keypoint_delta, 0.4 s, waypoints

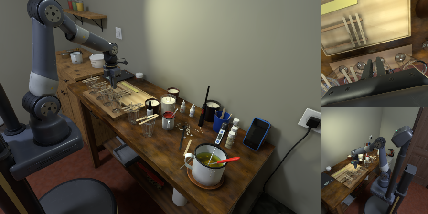R -262 496 990, 0 100 0, 73 0 -68, 13. Base. Camera 618, 2 54 84, 100 -4 0

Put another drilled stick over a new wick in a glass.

R541552633498501502502501494 B500500500
